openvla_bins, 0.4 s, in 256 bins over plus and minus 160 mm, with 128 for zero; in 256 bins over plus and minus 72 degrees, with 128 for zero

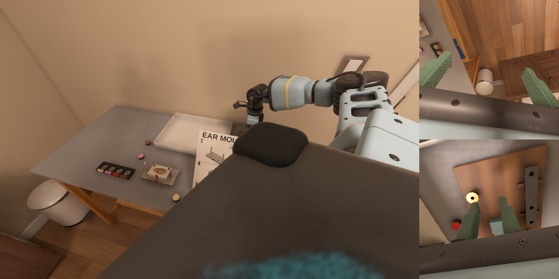R 196 -33 788, 0 72 69, 27 -67 69, 30. L -431 56 159, 0 72 69, -68 51 -53, 110. Base. Head -47 44. Camera 1431, 0 -72 -69

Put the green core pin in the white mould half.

213 119 144 128 128 128 69 128 128 128 128 128 128 255 128 128 128 128 128
